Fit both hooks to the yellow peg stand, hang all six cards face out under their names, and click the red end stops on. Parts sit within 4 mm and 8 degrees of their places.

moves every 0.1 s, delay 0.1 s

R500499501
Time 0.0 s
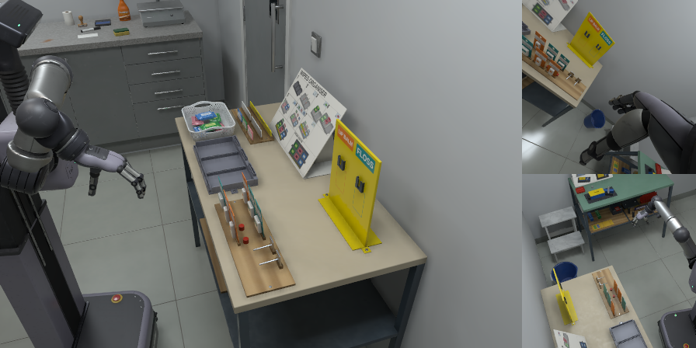C534 R426627422500600500600500509081t513490603i518589604m503590605r489590602e378590486

R500496502
R500489502e500491500
R499480502e500482500
R499473501e499475500
R499472501e499474499
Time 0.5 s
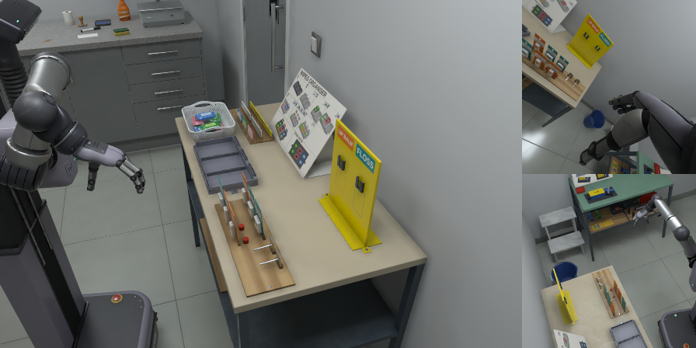C534 R426623422500600500600500509081t513490603i518589604m503590605r489590602e377588486

R500475501e500475500
R500483501e501480501
hold
hold
hold
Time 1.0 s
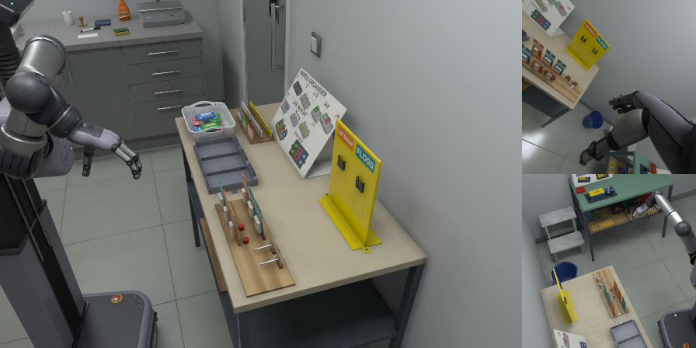C534 R426615422500600500600500509081t513490603i518589604m503590605r489590602e378578486

hold
Rm500499500
Ri498500500m500484499r500491501
Ri496500500m500463488r500464495
Ri496500500m501453468r502447473
Ri497500500m502466463r502458456
Rr502482464
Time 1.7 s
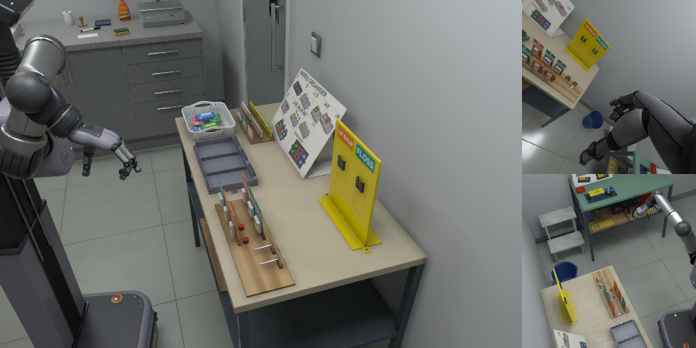C534 R426615422500600500600500509068t513490603i514589604m504551592r489552595e378578486

Rr501497482
Rm500499494r500499494
Rm500500496r500500496
R499500501500501500500
R500504497501504500500
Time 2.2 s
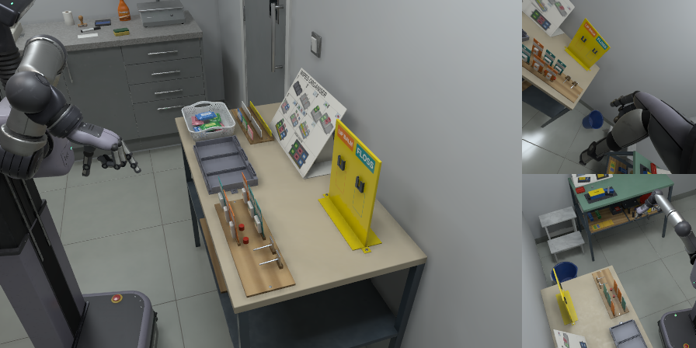C534 R426615422500600500600500509061t513489603i513589604m505537564r492533558e378578486

R500512491502510500500r500500499
R501522483503517500500e504501494
R499533475505525500500e505501492
R496544469506532500500e507502489
R489554463507540500500e509504488
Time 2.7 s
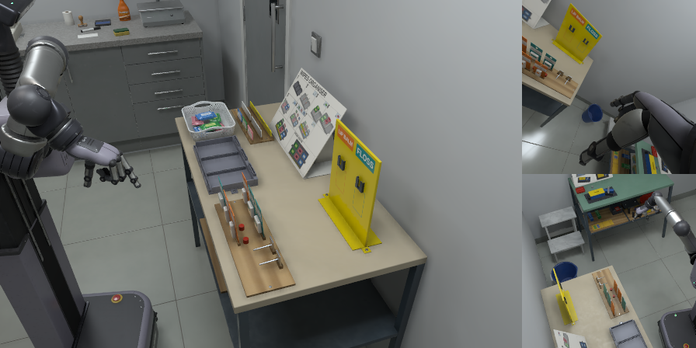C534 R426621417500600504600500491061t513489603i513589604m505537563r491534556e379578484

R482563460507546500500e511506486
R473569459507553500500e511506484
R466572459507559498500e511506481
R461571461508565494500e510506477
R456569464508571490500e508507472
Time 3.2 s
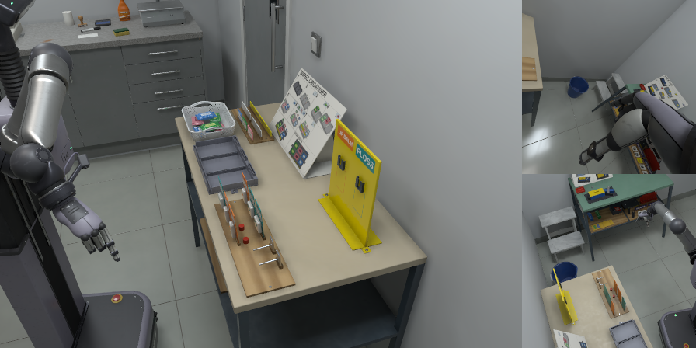C534 R419648400507599513571504429061t513489603i513589604m505537563r491534556e383581478

R450567469507576487500e505507469
R443564477505579486500e503507467
R435560488503579488500e502508467
R428554501500576492500e501508468
R425547513497571496500e501509470
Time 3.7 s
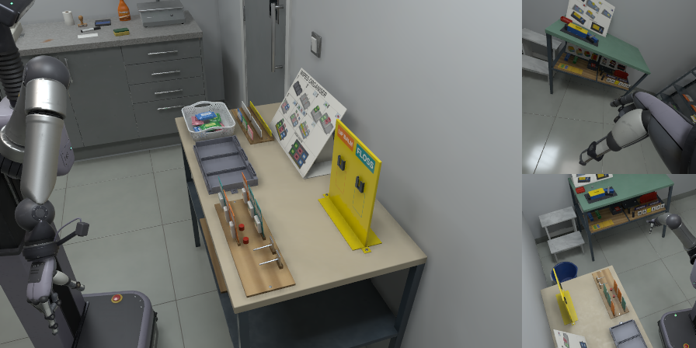C534 R398677386535594500470511405061t513489603i513589604m505537563r491534555e385583464

R426539523496564501500e500509473
R431531530495556504500e499509475
R440522532495547507500e498508478
R451514530495537507500e497506482
R464508525496527507500e498505486
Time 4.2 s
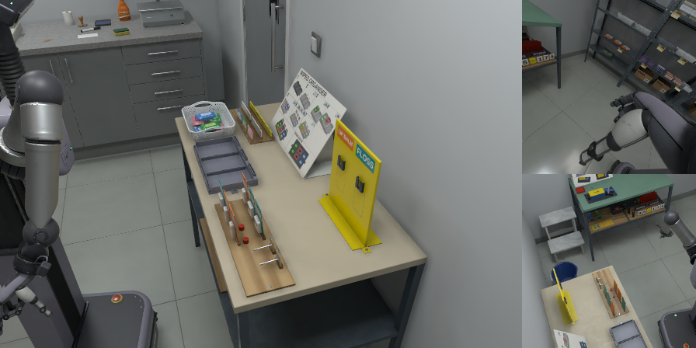C534 R368693393519592466406507466061t513489603i513589604m505537563r491534555e386587453

R478504517497516505500e498503491
R489501509498508503500e499502495
Re499501497
R499499502500501500500
hold
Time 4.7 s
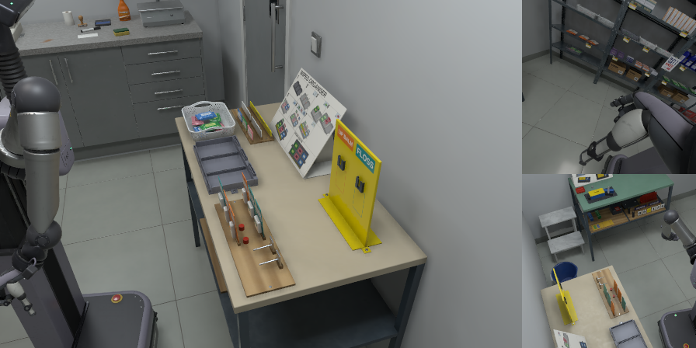C534 R357696400504591459400500491061t513489603i513589604m505537563r491534555e385588450

hold
hold
R500500501
hold
B499498503
B498495509
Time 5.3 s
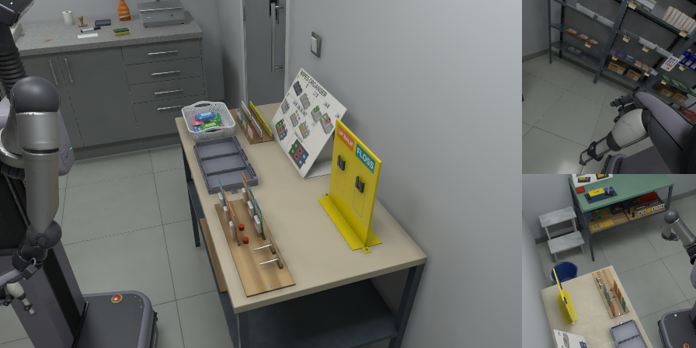C534 R357696400504591459400500491061t513489603i513589604m505537563r491534555e385588450

B497491515
B497487521
B496484527
B494481534
B493477540
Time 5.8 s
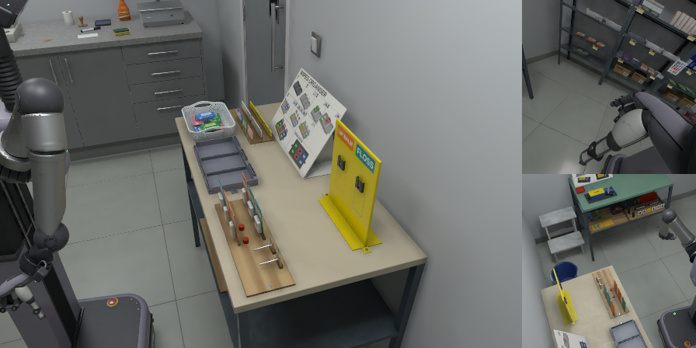C534 R365696396507591460401500483061t513489603i513589604m505537563r491534555e388588448

B493473545
B492470549
B491468555
B491465560
B491462564
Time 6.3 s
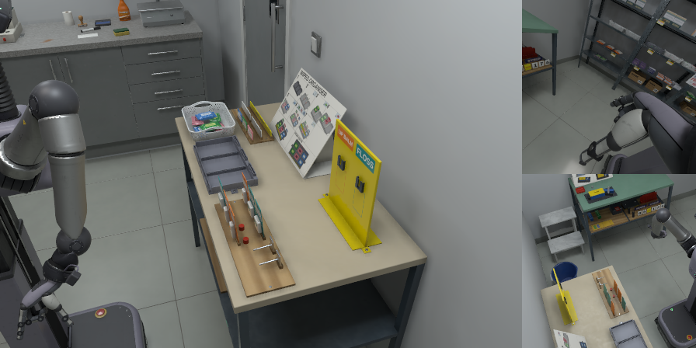C534 R384696389514591462406500465061t513489603i513589604m505537563r491534555e396588445

R500499501 B490459568
B489457571
B489456575
B489454578
B489453580
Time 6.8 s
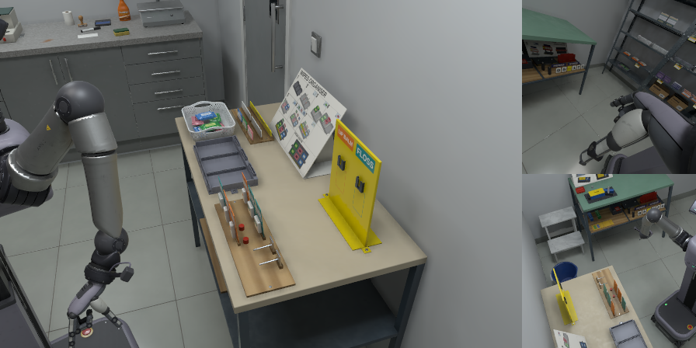C534 R410696386523591466417500444061t513489603i513589604m505537563r491534555e410588443

B489451582
B488450583
B488450584
B488450585
B488450585
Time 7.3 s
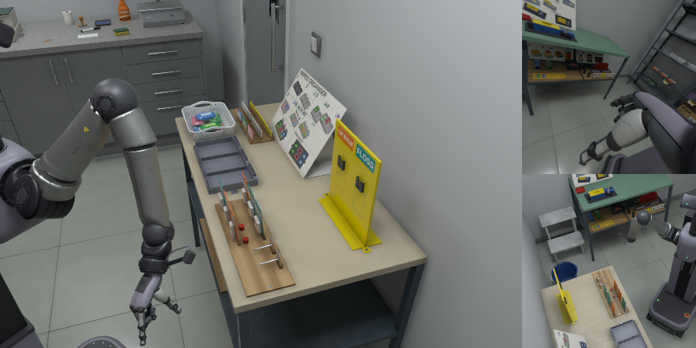C534 R444696391532591475438500421061t513489603i513589604m505537563r491534555e426588446

B488450585
B489450584
B489451582
B488452580
B488454578
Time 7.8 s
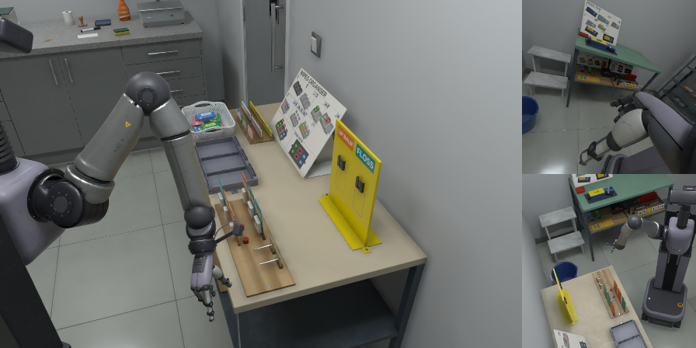C534 R477696410539591488469500405061t513489603i513589604m505537563r491534555e441588454

B489455575
B490457572
B490459569
B490462565
B491464561
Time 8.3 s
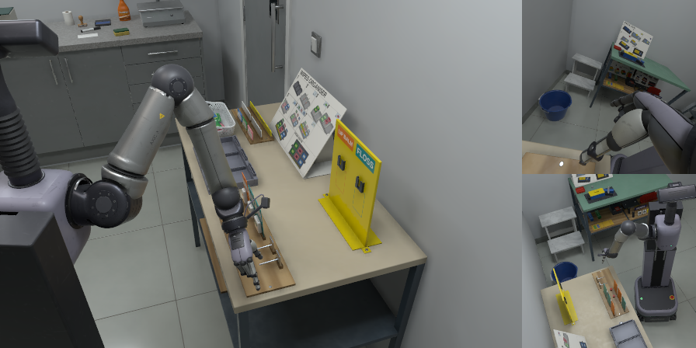C534 R498696432541591499497500400061t513489603i513589604m505537563r491534555e451588464

B492467556
B492470551
B492473545
B493476540
B495480535
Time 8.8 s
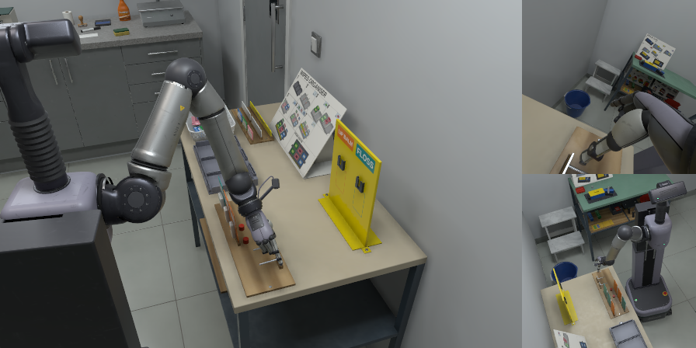C534 R509696450540591507516500401061t513489603i513589604m505537563r491534555e457588473

B496484529
B496487523
B497490516
B498494510
hold
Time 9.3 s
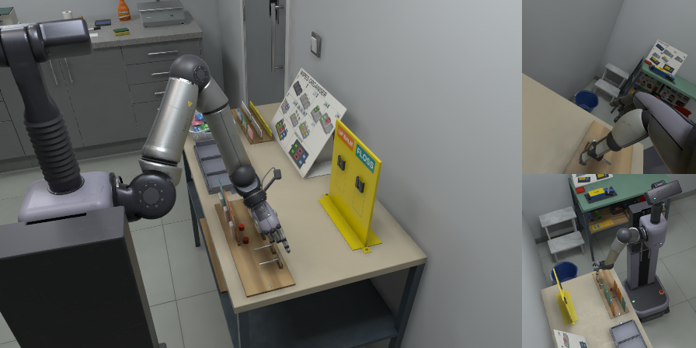C534 R513696460539591510525500403061t513489603i513589604m505537563r491534555e459588479

hold
hold
R497509504500499500500t500508501i500492501
R495520507500497500500t500512501i500489501
R492530510500496500500t500513501i500486501
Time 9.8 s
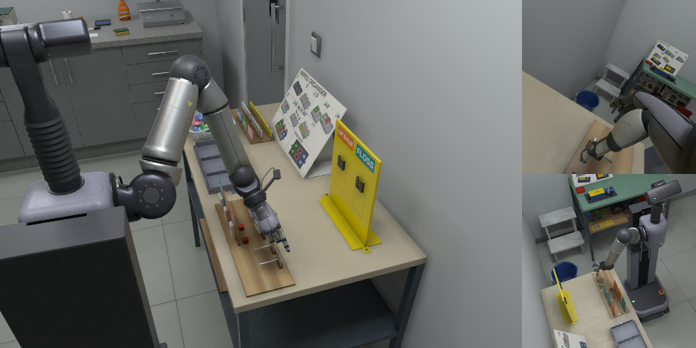C534 R512697461539591511526500403054t513494604i513583605m505537563r491534555e459589480

R490533511500496500500t500512500i500487500
R492530507500497500500t500512500i500488500
R495524503t500505500i500496500
R498514500t501514499i501487499m500500498r500500498
Rt500503500i500498500m500500499r501500500
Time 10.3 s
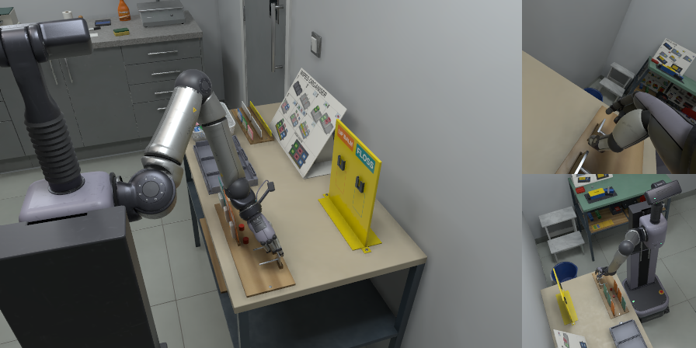C534 R510710464539591512530500405029t513510605i513567605m505537563r491534555e458602491

Rt500503500i500495500r500500501
Rt499497500i499504500m500500501r500500501
hold
hold
Rt500499500
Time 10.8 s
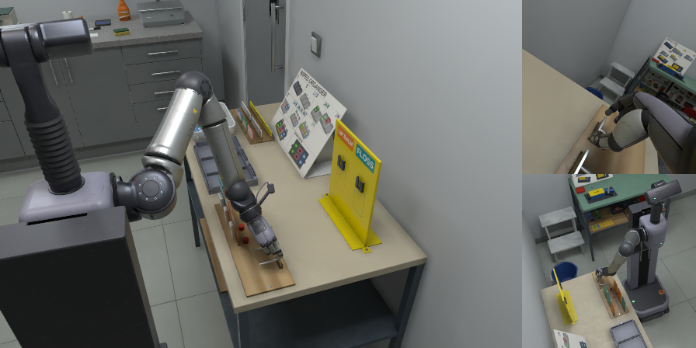C534 R510711464539591512530500405025t512513604i513565605m505537562r492534556e458603492

hold
R499499500
R498498500
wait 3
R500503499
R500506499500501500500
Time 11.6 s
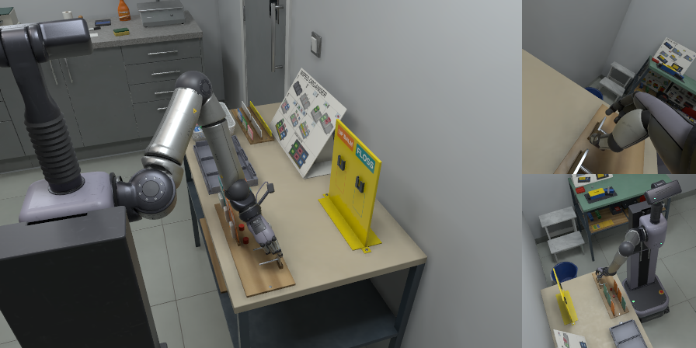C534 R509710464539591512530500405026t512513604i512565605m505537562r492534556e458603492

R500508499
R500507499t500505500i500496500
R499505499500501499500i500495500
R499503500t500505500i500501500
Rt500504500
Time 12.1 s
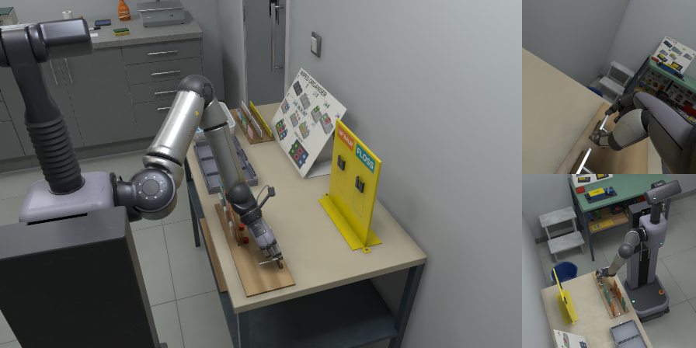C534 R510713464539591512529500404020t513517604i513563605m505537562r492534556e459606494

Rt500504500i500502500
Rt500504500
R499498499t500504500
R498493499t500504500
R499485499t500504500
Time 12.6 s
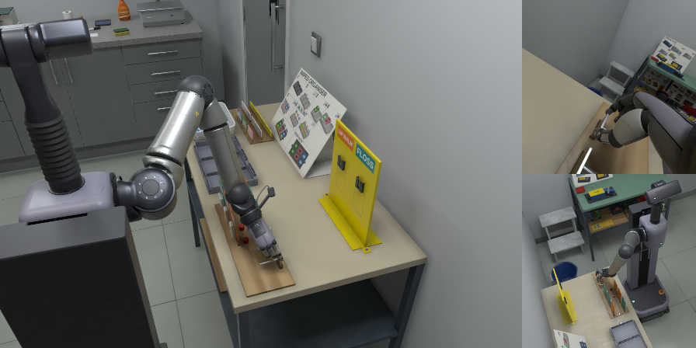C534 R510713464540591512529500404016t513522605i512565605m505537562r492534556e459606494

R504474501t500504500
R511465505t500503500
R519458513t500504500
R524456521t500504500
R527458532t500504500
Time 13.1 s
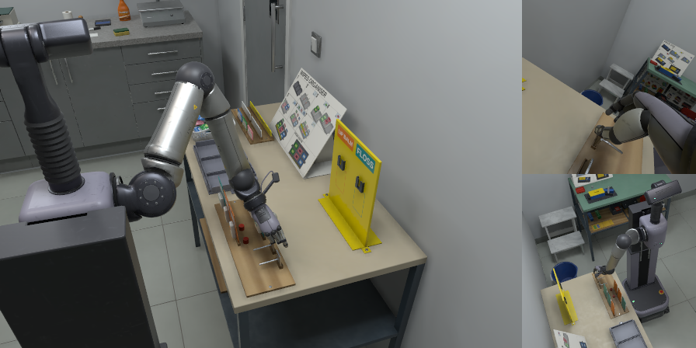C534 R514700467540591512529500404011t513528605i512565605m505537562r492534556e461595485

R527463540500500500500t500504500
R527466547t500504500
R526468549t500504500
R526468549t499504500
R526468549t499501499i500498500
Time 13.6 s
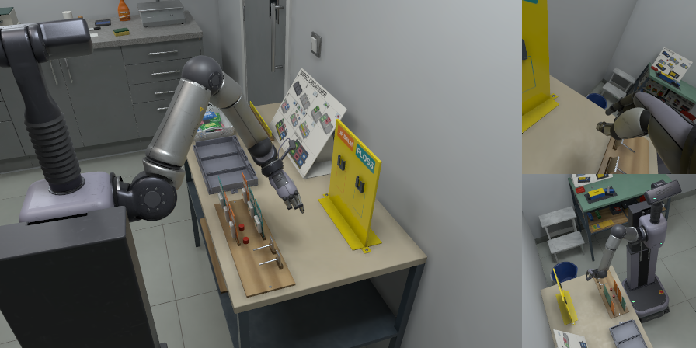C534 R526685485539591511529500404005t513534605i512565605m505537562r492534556e467587472

R527467549t500505498i500493500m500500499r500500499
R527467549500499499500t500502500i500495500m500500501r499500500e510514510
R527468548i500495500m500500501r500500501
R526468548i500495500r500500501
R527469548
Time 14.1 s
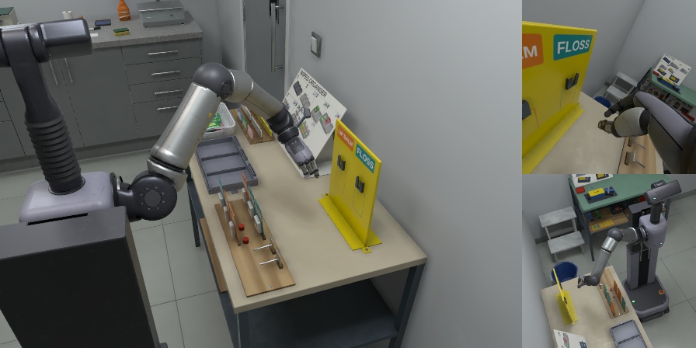C534 R538671506539591511530499404000t512537604i513559605m505537563r491534556e472591474

R528471546i500495500
R532478539i500495500
R534485531i500495500
R534492520i500495500
R530496512i500495500
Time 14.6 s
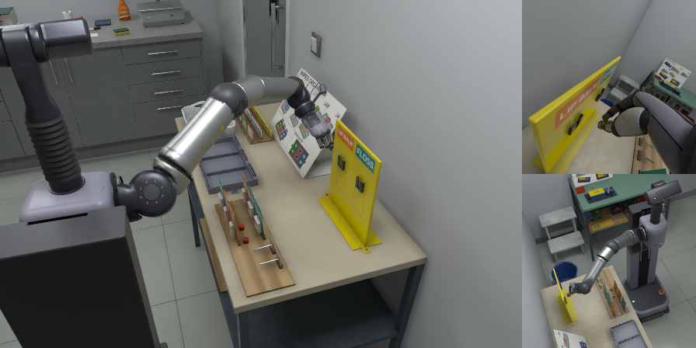C534 R550662523539591511530499404000t512537605i513552605m505537563r491534556e479607483

R519498505i501495500
Ri501495500
Ri501494500m500500499
R499498499t500502499i500497499r500500499
Rt501507497i501493497m500500499
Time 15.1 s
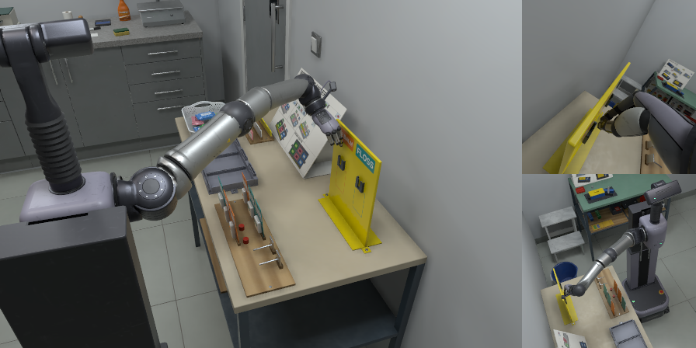C534 R558662526540591512530499405000t512536605i514546606m505537562r491534556e483621487

Rt501506498i501495498m500500497r500500497
R493499498t501503499i501498499m500500498r500500498
R481499494t500492501i499507501m500500499r500500499
R469503486t500482501i498516500m500500502r500500502e485449486
R462510474t500479500i498519500e481443480
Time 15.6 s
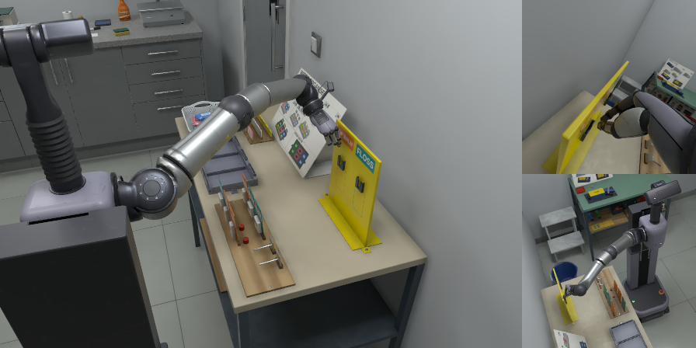C534 R555662526540591512530499405000t513533605i514549606m505537560r491534554e482616486

R461519462t500483499i499514499
R463527455
R466532452t500496500
R468534452
R469534452
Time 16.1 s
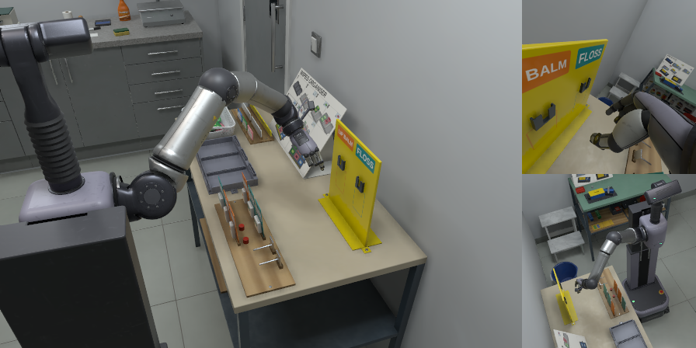C534 R540672509540591512530500405025t512513604i512566605m505537562r491534555e475595477

R469534452
R469534452500500501500e486490498
R468534453
R469533453
R469533453
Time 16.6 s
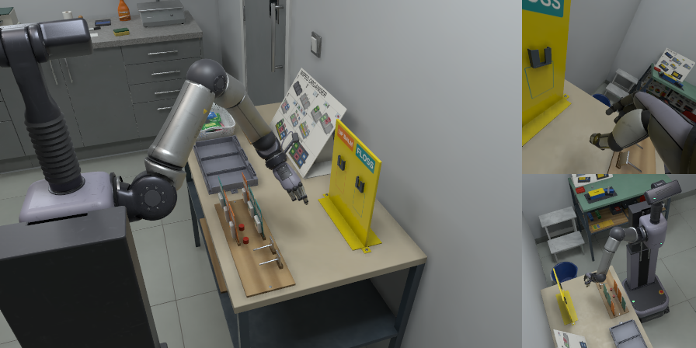C534 R528685491540591513530500405026t512513605i512566605m505537562r491534555e469589474

R469533453
R469533453
R470533455
R472532458
R477530466
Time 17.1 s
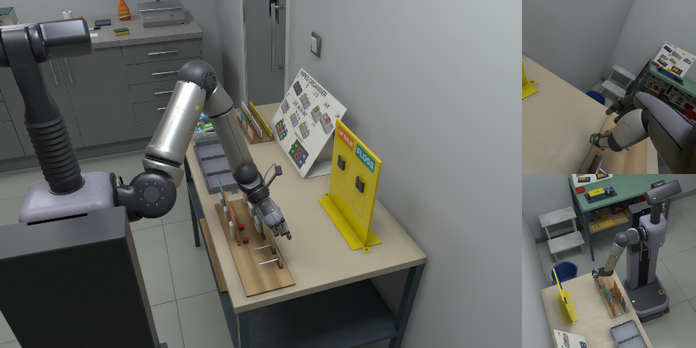C534 R515700471540591513530500405026t512513605i512566605m505537562r491534555e462593482

R485527478e485534531
R493521489e493527521
R497512496e497516511
Re500506504
hold
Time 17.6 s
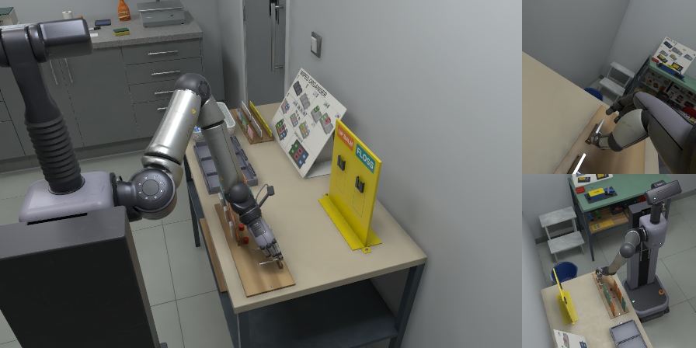C534 R510711462540591512530500405026t512513605i512566605m505537562r491534555e457605494

hold
hold
R500502500
R500505501
R499506501
R499506501501500501500t500506500i500496501
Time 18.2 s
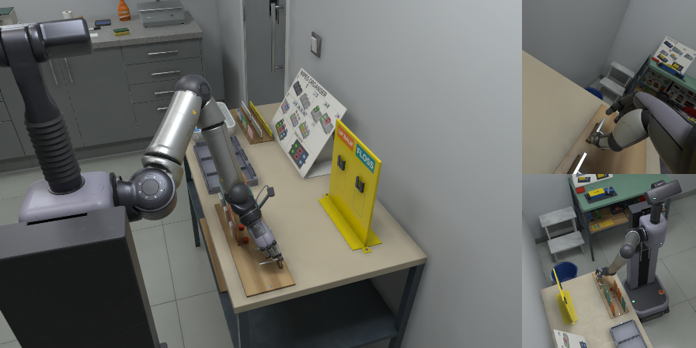C534 R510712462540591512530500405026t512513605i512566605m505537562r491534555e457606494

R499504501i500495501
R500503500t500506500i500495500
Rt500505500i500492500
Rt500505500i500492500
Rt500501499i500497499
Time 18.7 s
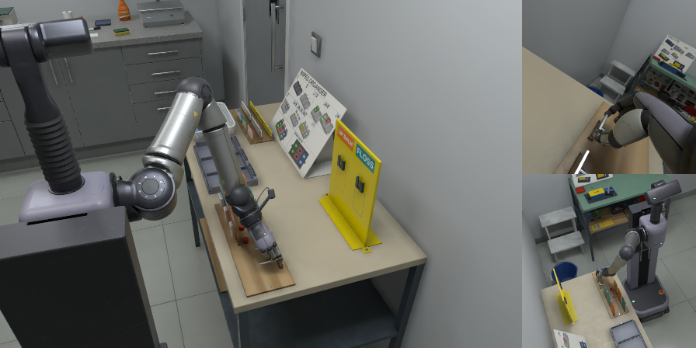C534 R510714463539591513530501405016t513520605i512561606m505537562r491534555e457608495

R499498500t500505498i501494498r500500499
R498493500t501510497i502490497m500500497r500500498
R499485500t501513497i502488497r500500497
R504474501
R511464504m500500497r500500498
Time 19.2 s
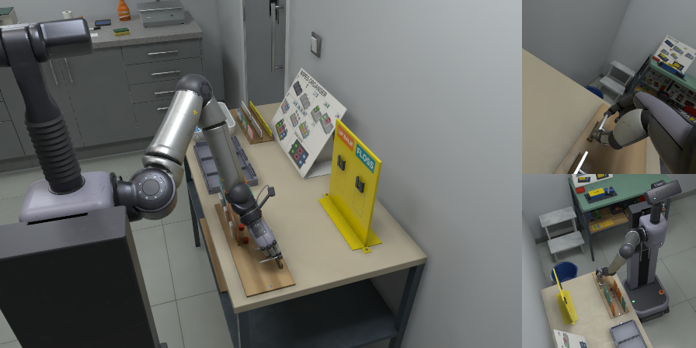C534 R510711463539591513530501405014t512521604i513558605m505537559r491534553e457606494

R519458512r500500498
R525455521m500500497r500500498
R527458532
R527463540499501499500m500500498r500500498
R526466546
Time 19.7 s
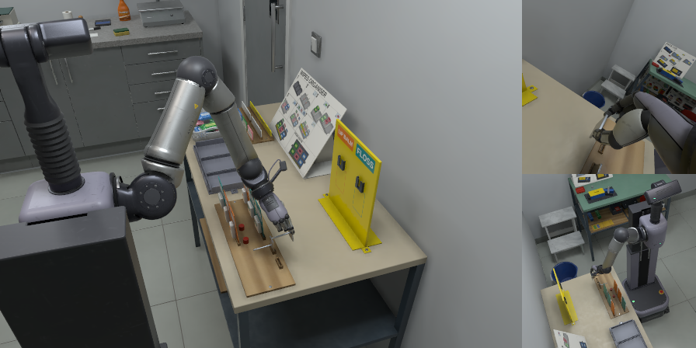C534 R519694471539591513530501405014t512521604i513558605m505537556r492534550e463589477

R526468548m500500498r500501498
R527468549500500499500
R527468548
R527467548m500501499r500501499
R526468548501500499500
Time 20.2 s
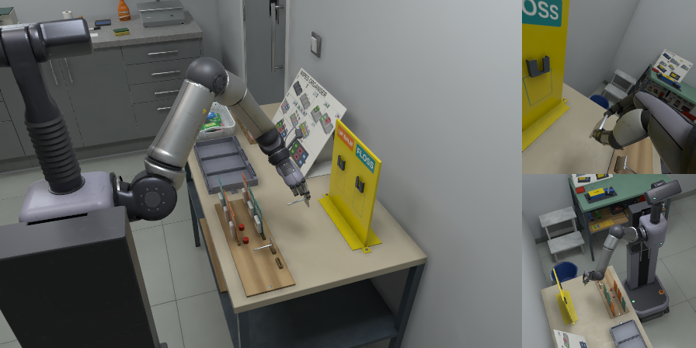C534 R531680492540591512529500404014t512521604i513558605m505537554r491535548e469587472

R526468549
R527468549
R528468548
R529470546500500498500
R531477539
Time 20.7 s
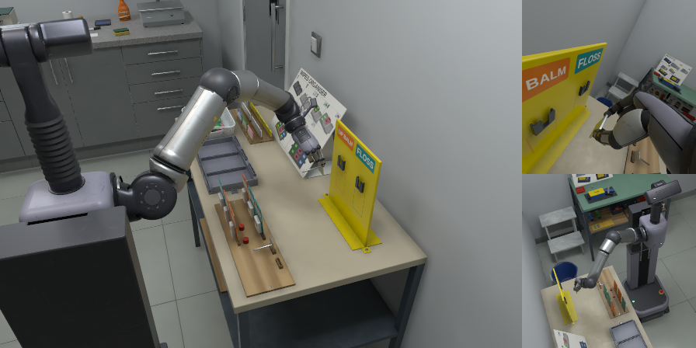C534 R543667513540591512529500404015t512521604i513558605m505538553r491536547e475595476

R534485530
R533492519
R529497511t502511497r500501499
R519498505
hold
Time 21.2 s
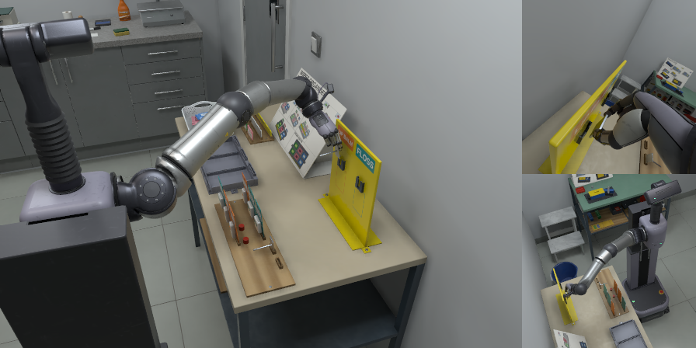C534 R556662524541591511529499404015t513521604i513558605m505538553r491536547e482613484

hold
hold
hold
hold
R502502501500499501500
R504504501500499502500
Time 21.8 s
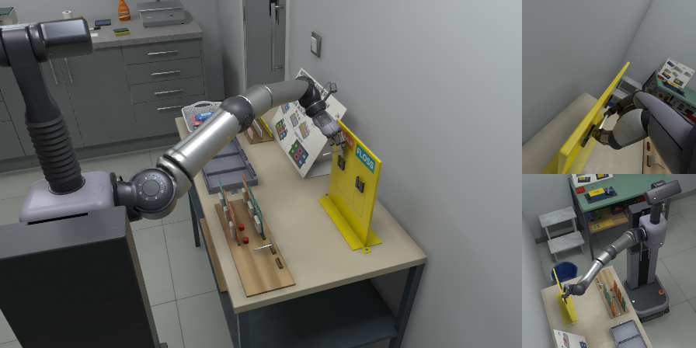C534 R558662525541590512529500404015t513521604i513558605m505538553r491537547e483617485

R505506501500499503500
R503507500500499503500
R501508500
R500508499499500502500
R499508499499500503500
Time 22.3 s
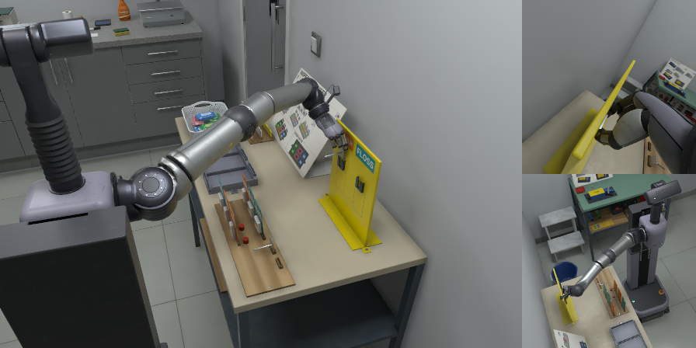C534 R560665525538592512530500405015t513521604i513558605m505538553r491537547e485624487

R499508498e504526503
R499504498500499502500
hold
hold
hold
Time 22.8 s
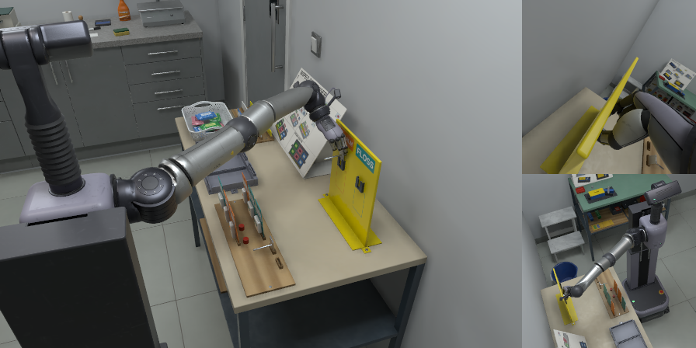C534 R560667525535593512531501405015t514521604i513558605m505538553r491537547e485632487

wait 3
R499504499500501499500t500505499i500494499e501497501
R500506499t500501500i500499500e499491498
R500508500500500498500t500499500i500502500e500489498
R500508500t500497500i500503500e499491498
R500505500501500498500t501496500i500504500e499494499
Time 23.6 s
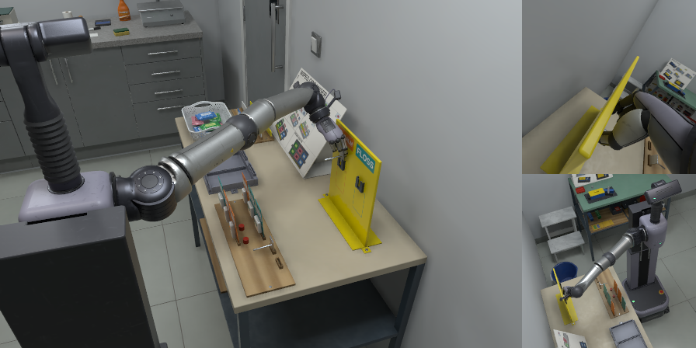C534 R560669525536593512531500405017t513520604i513560605m505538553r491537547e485630487

Rt501495500i500505500m500499502r500499502
Rt501494500i501505500m500499505r500499504
R500499499500500500500t501494501i501505500m500499506r500499505
Rt501495501i501504500m500500506r500499505
Rt501496501m500500504r500499504
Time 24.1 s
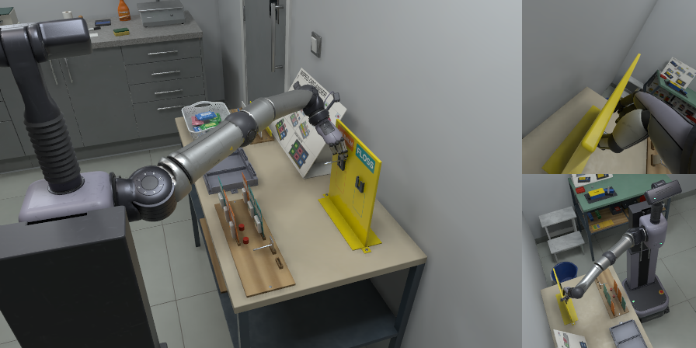C534 R561670525537592512530500405023t512514604i512564605m505537556r491535549e485628487

Ri501503500m500500503r500499503
R499499498r500499502
R498499498
R491495497t501502499i501498500
R481488494t501508499i501493500m500500499r500500499
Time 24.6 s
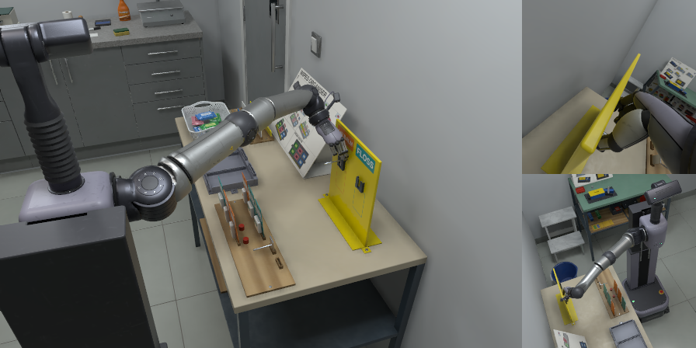C534 R560670525537592512530500405029t512510605i513567605m505537562r492534555e485627487

R470488487t501512499i501488499m500500497r500500497
R462497477t499500500i499501500m500500501r500500501
R458511468500500501500t499496500
R458524462m500500502
R458531460499501502500t500498500e488469483
